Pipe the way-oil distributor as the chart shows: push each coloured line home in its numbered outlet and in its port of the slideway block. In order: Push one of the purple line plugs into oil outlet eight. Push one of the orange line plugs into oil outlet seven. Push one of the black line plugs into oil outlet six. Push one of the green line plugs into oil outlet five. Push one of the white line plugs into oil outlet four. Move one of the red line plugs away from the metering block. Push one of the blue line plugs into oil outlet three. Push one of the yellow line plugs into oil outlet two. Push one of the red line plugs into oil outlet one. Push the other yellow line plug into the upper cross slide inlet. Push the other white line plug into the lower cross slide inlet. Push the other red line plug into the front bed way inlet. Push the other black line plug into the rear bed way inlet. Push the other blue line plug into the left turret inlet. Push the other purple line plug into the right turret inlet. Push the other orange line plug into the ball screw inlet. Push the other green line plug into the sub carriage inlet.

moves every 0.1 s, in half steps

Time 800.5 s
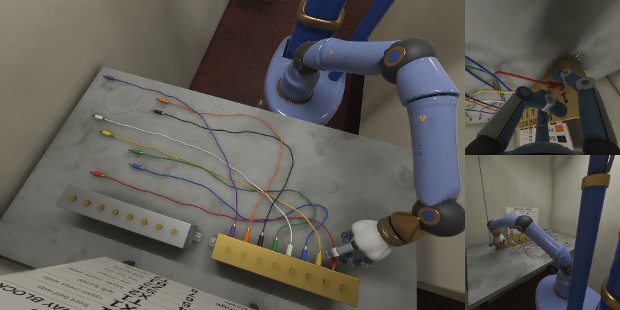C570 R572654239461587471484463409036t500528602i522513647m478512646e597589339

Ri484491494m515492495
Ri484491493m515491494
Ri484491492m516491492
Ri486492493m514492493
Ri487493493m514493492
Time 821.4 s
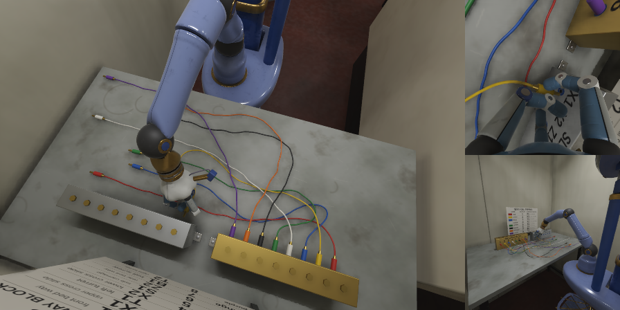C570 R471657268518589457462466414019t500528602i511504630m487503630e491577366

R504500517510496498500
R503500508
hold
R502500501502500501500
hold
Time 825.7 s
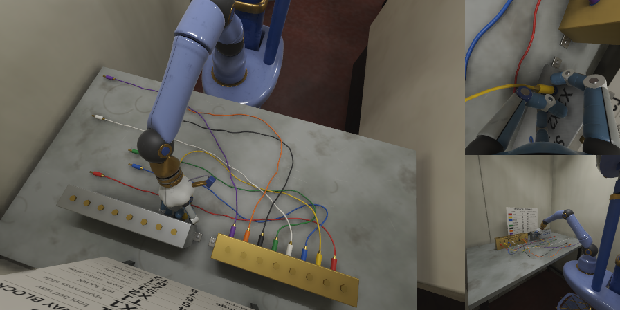C570 R470658263515586451462460417034t500529602i521510637m480510637e490578364

Ri499507503m497504503
R499498497i500508504m494505505
R501490518505500498500i501509505m493506505
R502482538508500497500i504509505m492507505
R502484538i506504505m497502503
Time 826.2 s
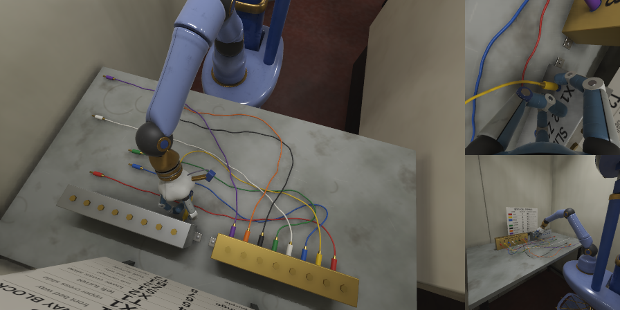C570 R470655267516587453461462416044t500529602i522518643m472516643e490576367

R502490520504498500500i502497503m503498502
Ri499494503m506497502
Rm506497502
Ri497496501
Rm503499501
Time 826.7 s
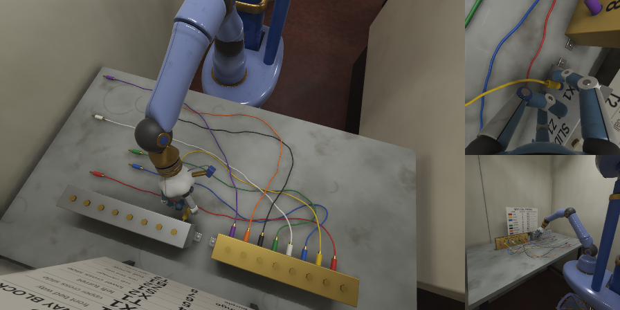C570 R470654269516588455462464415038t500528602i523513646m477513646e491575369

R501500503
R502500505
R506500507498500499500
hold
hold
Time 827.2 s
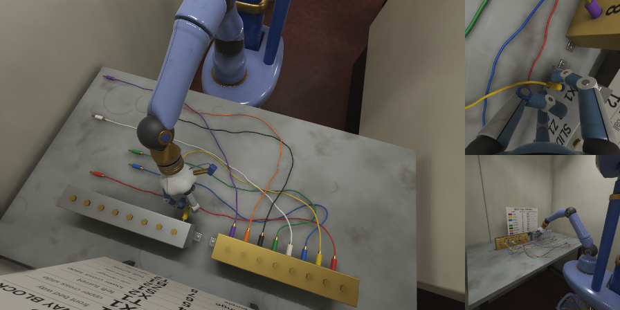C570 R471655270516587454462463415036t500529602i522512646m479512646e491574370

hold
Ri491495501m509495500
Ri485492495m515491494
Ri485491494m515491494
Ri484491491m516491492
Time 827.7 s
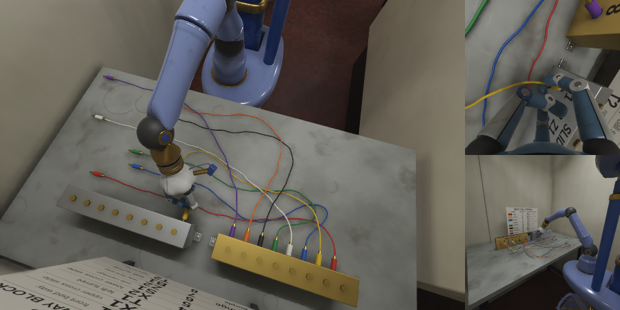C570 R471655270516588454462463415018t500529602i510506643m490505643e491574370

Ri486492493m514492493
Ri488493494m514493492
Rm515494490
Rt500500499
Rt500500498m515495490
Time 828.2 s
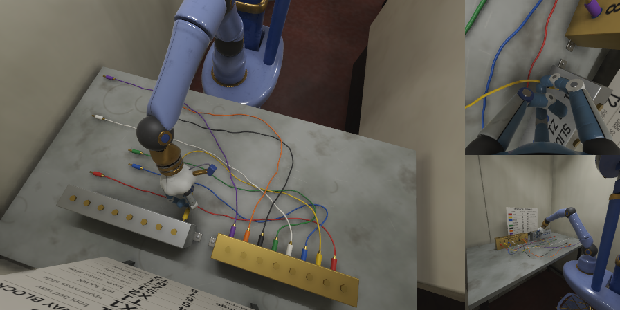C570 R471655270516587454462463415012t500528602i507501642m494500642e491574370

Rm515495490
hold
Rm515494490
Rt500500501i488497493
R501500498t500500502
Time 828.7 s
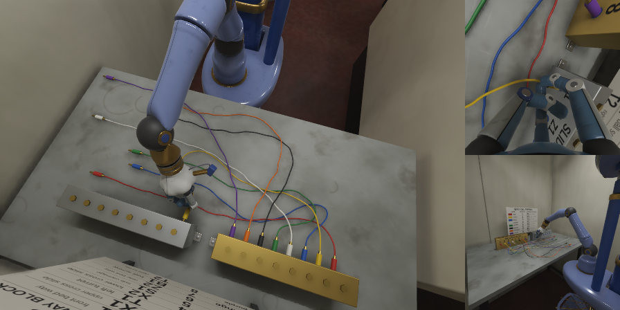C570 R471655270516587454462463415012t500529601i507500642m495500642e491574370

R498500490m514495490
R495498485i485497491
R495498481i480499487
R494500478t500500498i480503488
R492500477i481506490m514502493
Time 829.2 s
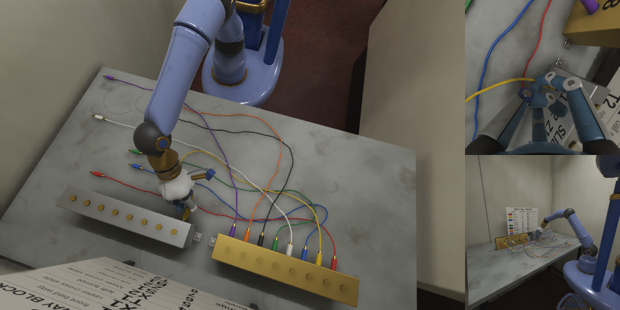C570 R470654267517588455462464415018t500528602i506492639m493491638e490576367

R492500477497502501500i483509493m514504495
R493502475m514506496
R495502476m513507497
R494502478
R494502478
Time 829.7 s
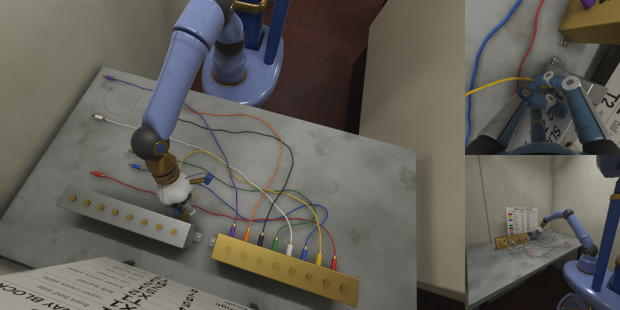C570 R469654264516588455462464415022t500529600i506489637m493487636e490578365

hold
Rt500500502
hold
Rt500498503i486513495m511510498
R497502492t500472527i500514494m501516495
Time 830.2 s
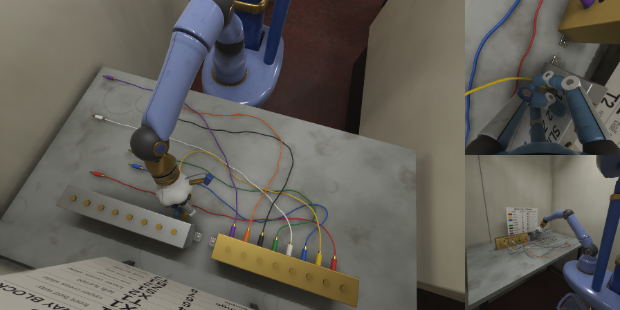C570 R469654264516588455462464415021t500527603i506489637m493486636e489579364

R501502503t500462530i506520494m494521496
R505502513t500462524i513524494m488526495
R506498522t500470511i514520492m487523494
R507492525i506509499m494509499
R506480518t500490501i501500502m499501502
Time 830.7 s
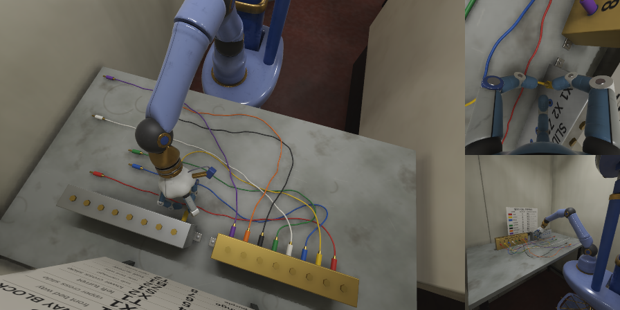C570 R470654268516587454461462416027t500483633i520514628m481513629e490575369

R504470517i498497505m502497504
R503458519t500499500i498497502
R488452534502508501500t500501500
R467452553503522503500i499499500
R443466567504534506500
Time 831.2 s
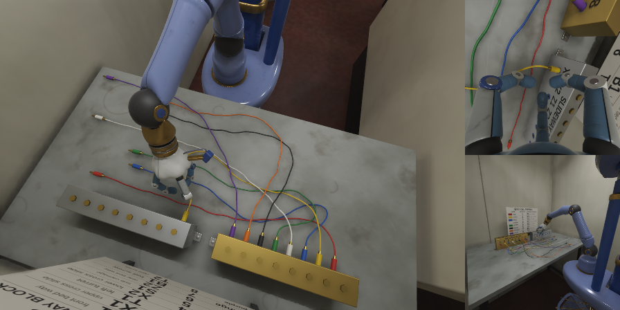C570 R468643276511588453455462419025t500480633i518510632m482510633e492569378

R424488572506540507500
R414504570506544507500
R410510570506544507500
R410512570508544506500e507492520
R408512570508546506500
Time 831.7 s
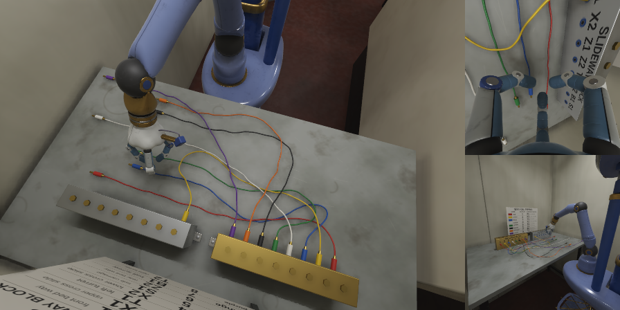C570 R442643298487590459427463443024t500480632i517510632m483510633e494564389

R410512569508546506500
R410512570508546506500
R405512571510546506500
R406512569511544505500
R408514570509544504500
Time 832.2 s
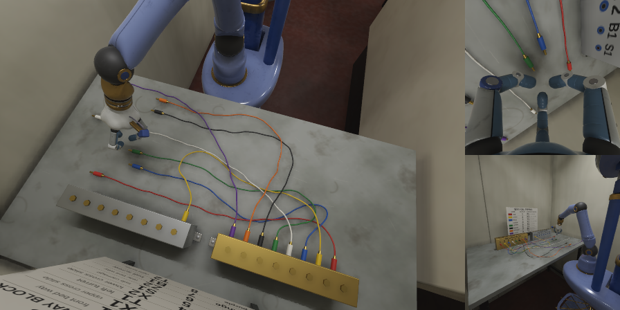C570 R420646315470592473412463471024t500480632i517510632m483510633e492565388

R408512570509544504500
R409512568510546502500
R409514568510546502500
R411518567510544502500
R417524563508540501500
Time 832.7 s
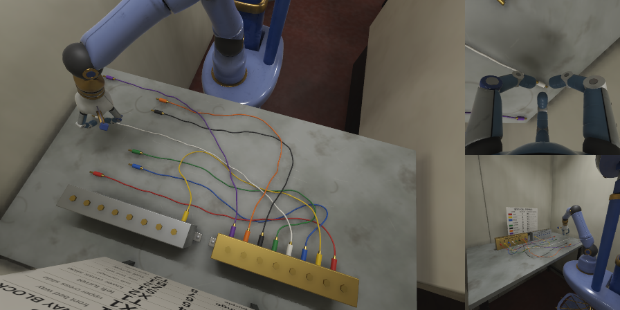C570 R395650335463593495407463506024t500480632i517510632m483510633e486570378

R428532552508536501500e466538447
R444538540506530500500
R462538528504522500500
R474532520504514500500
R487520510502508501500
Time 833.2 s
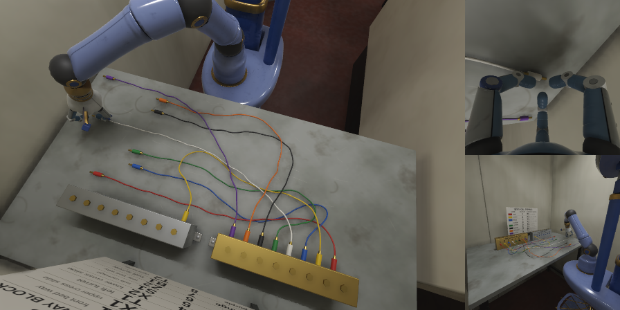C570 R381660346464593510411463527024t500480632i517510632m483510633e477579368

R497508503
hold
R500500500
Rt500500501
Rt500509507
Rt500515501
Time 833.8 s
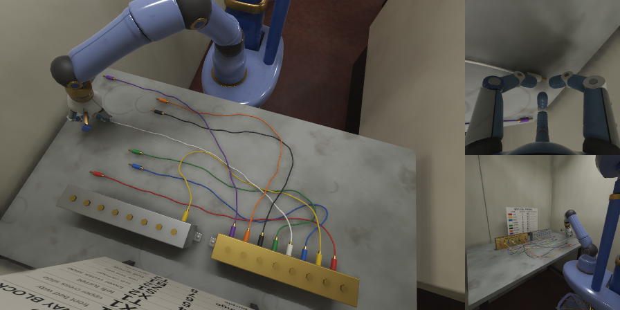C570 R381661346464593510412463528022t500484637i517510632m483510633e477579367

Rt500521491
Rt500523486
Rt500521484
Rt500519482
Rt500517481
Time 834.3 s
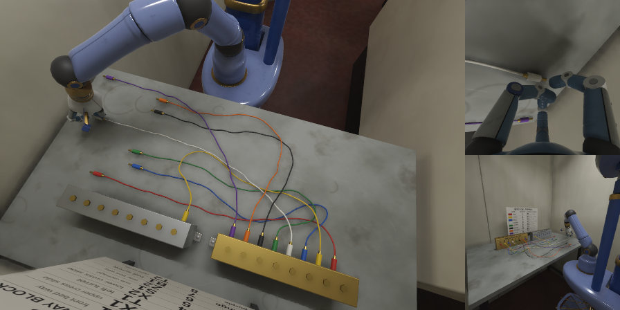C570 R381661346464593510412463528022t500516615i517510632m483510633e477579367

Rt500514482
Rt500509489
hold
hold
Rt500500498
R504502500t500500499
